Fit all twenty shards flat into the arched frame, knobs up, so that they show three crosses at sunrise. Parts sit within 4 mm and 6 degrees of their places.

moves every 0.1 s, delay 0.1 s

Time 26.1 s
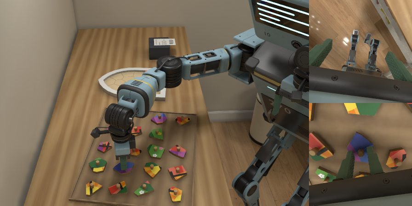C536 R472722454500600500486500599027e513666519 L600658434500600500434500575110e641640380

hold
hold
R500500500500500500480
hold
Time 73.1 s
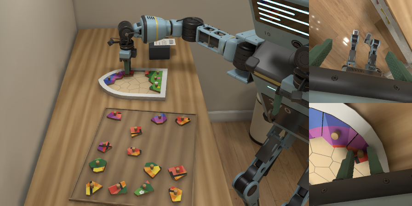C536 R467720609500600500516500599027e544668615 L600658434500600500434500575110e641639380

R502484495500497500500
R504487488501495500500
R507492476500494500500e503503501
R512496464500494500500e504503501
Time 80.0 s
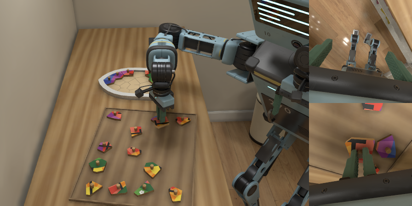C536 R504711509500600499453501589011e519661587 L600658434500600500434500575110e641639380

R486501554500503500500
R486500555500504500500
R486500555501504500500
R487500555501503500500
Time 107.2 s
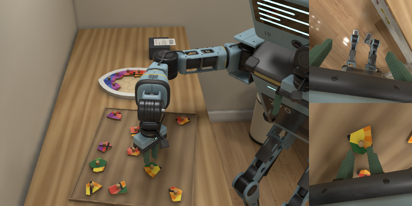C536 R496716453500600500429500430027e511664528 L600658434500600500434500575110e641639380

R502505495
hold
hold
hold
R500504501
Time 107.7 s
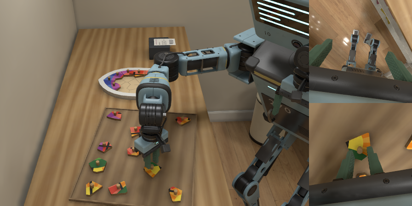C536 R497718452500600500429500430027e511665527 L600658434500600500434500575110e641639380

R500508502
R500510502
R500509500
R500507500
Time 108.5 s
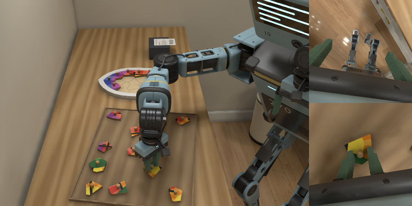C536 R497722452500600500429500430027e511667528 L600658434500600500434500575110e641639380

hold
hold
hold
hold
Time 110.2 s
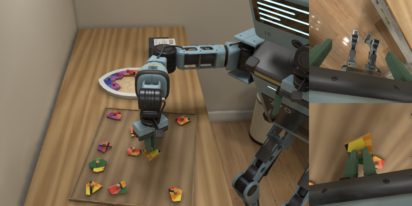C536 R496711465500600500413499450011e509663538 L600658434500600500434500575110e641639380

R495500553501519499500
R495500553501519499500e505497550
R495500553500519500500e508497549
R496500553500519500500
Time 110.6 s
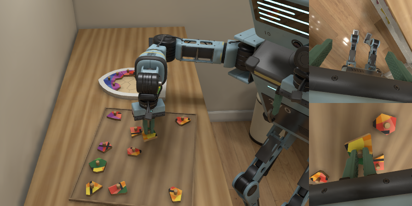C536 R493711491499600500402499481011e511663566 L600658434500600500434500575110e641639380

R496501554501519499500
R495500553500519499500
R495500553500519500500
R495500553501518500500
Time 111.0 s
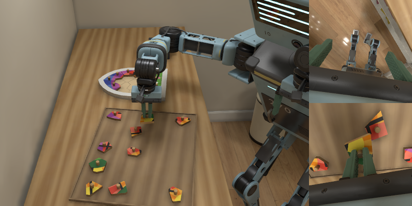C536 R492711515500600499401500510011e518664586 L600658434500600500434500575110e641639380

R495500554501518500500
R495500553500519500500
R495500553500519500500
R495500553500519500500
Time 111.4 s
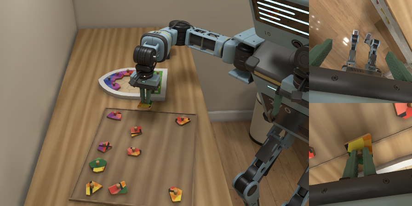C536 R490711538500600500407500538011e530665603 L600658434500600500434500575110e641639380

R495500553500519500500
R495500554500519500500
R495500554500519500500e527503523
R495500553501519500500e526504519
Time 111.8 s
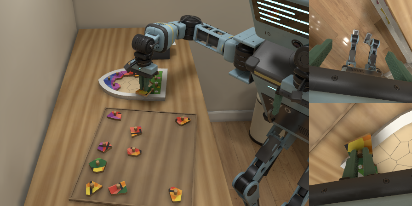C536 R488711559500600500420500560011e540664612 L600658434500600500434500575110e641639380

R495500553501519500500e525504517
R495500553500518499500
R495500550500518500500
R496501545501519500500
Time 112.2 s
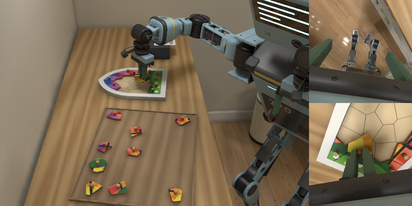C536 R486711582500600499440501580011e551666620 L600658434500600500434500575110e641639380

R497504535501518500500
R498507524500515500500
R499512513500511500500e506504503
R499515506500507500500
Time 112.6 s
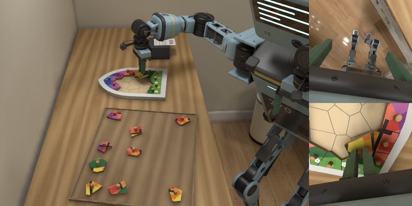C536 R486713595500600500462500592011e556665622 L600658434500600500434500575110e641639380

R499510502
hold
hold
hold
R500501500
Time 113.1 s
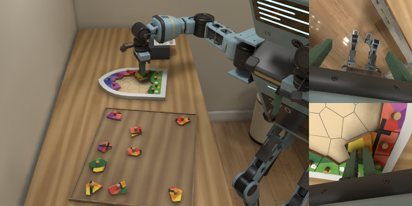C536 R485717596500600500465500594011e557666623 L600658434500600500434500575110e641639380

R500502500
R500503499
R500504499
R500505500
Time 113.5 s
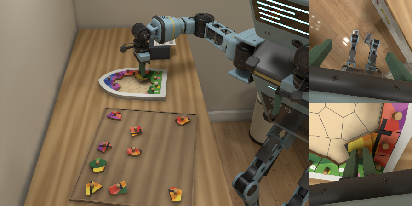C536 R485718596500600500465500594011e557666623 L600658434500600500434500575110e641639380

R500506500
R501505501
R502504502
R502503502
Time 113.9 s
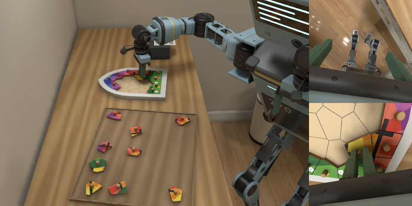C536 R486720597500600500465500594011e557666623 L600658434500600500434500575110e641639380

R501502501
hold
hold
hold
R500500500500500500516
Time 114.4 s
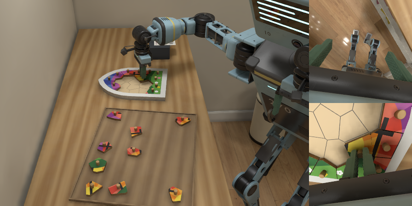C536 R486721597500600500465500594011e558666623 L600658434500600500434500575110e641639380

hold
hold
hold
R500495500
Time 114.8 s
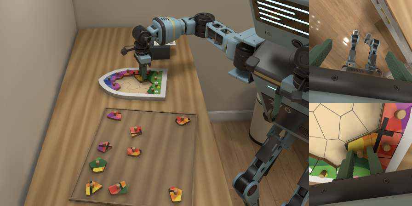C536 R486721597500600500465500594027e558666623 L600658434500600500434500575110e641639380

R500487500500499500500
R502484496500497500500
R506487489500496500500
R511493480500495500500e500503500
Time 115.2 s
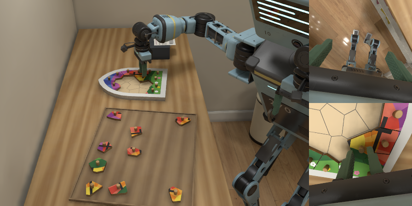C536 R487716595500600500462500593027e558666623 L600658434500600500434500575110e641639380

R516497470500495500500e502504501
R521499461500495500500e500501500
R524499457500495500500e496500498
R525500455500494500500e494499497
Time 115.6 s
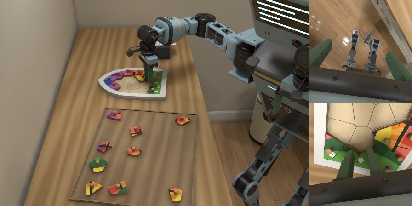C536 R494714581500600500455500590027e558666623 L600658434500600500434500575110e641639380

R525500455500494500500e490498495
R525500454500495499500e485500493
R524500454499495499500e481501490
R525500454499495499500
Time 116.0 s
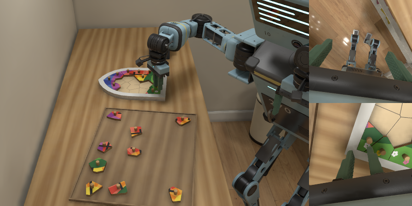C536 R506714559500600500447499585027e552666620 L600658434500600500434500575110e641639380

R525500454500495500500
R525500454500494500500
R525500454499494500500
R524500455499495499500
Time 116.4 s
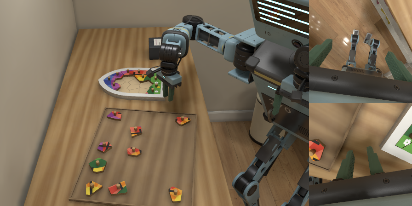C536 R517714539499600500440499580027e539665612 L600658434500600500434500575110e641639380

R524500456500495499500
R522502461500495500500
R518505468500495500500
R512507477499496500500
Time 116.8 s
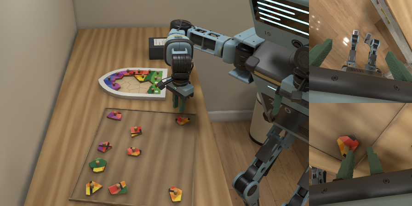C536 R525715523499600501435499576027e528665601 L600658434500600500434500575110e641639380

R507507486499497500500
R504505494500498500500
R502502498
hold
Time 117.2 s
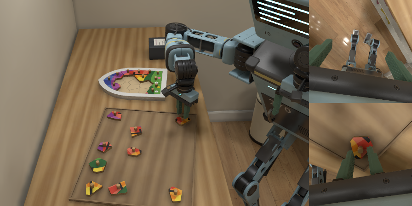C536 R528717518499600500432499574027e523666594 L600658434500600500434500575110e641639380

hold
R500504500
R500509500
R500511501
R500510501
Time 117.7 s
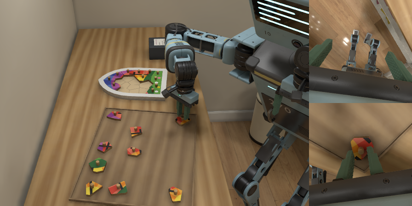C536 R528720518499600500432499574027e523666594 L600658434500600500434500575110e641639380

R500507500
R499504500
hold
R500500500
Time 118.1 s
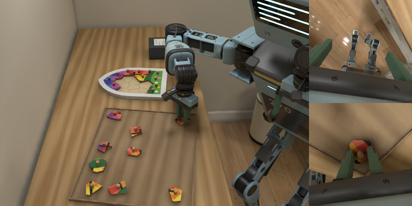C536 R528722518499600500432499574027e523667594 L600658434500600500434500575110e641639380

R500500500500500500480
hold
R500500500
hold
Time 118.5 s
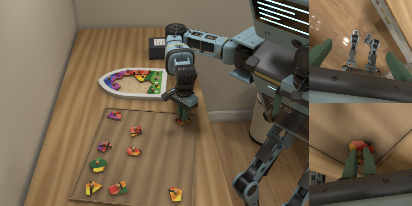C536 R528722518499600500432499574011e523667594 L600658434500600500434500575110e641639380

hold
hold
R500490500500500500496
R500480501
R497477504500499500500
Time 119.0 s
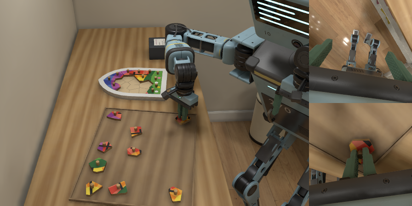C536 R528718518499600500432499574011e523666595 L600658434500600500434500575110e641639380

R492479510500498499500
R484485520500498499500
R477491530500498500500
R471496538500498500500
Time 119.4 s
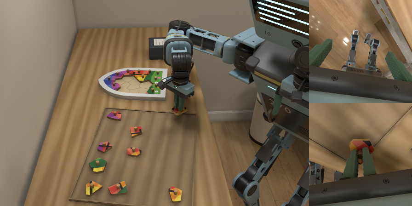C536 R522711526500600500430500572011e529664602 L600658434500600500434500575110e641639380

R467499542500498501500e528501529
R466500544500498501500e527504525
R467500544500497500500e524504521
R466500544e520502516
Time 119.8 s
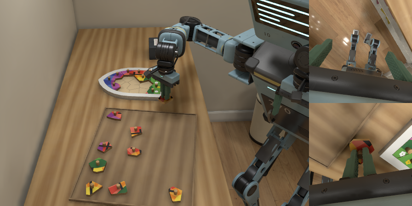C536 R509711543500600500428500570011e539665611 L600658434500600500434500575110e641639380

R466500544501498501500e516501512
R466501544501497501500e513501509
R466500544e509501506
R467500544501498500500e505500503
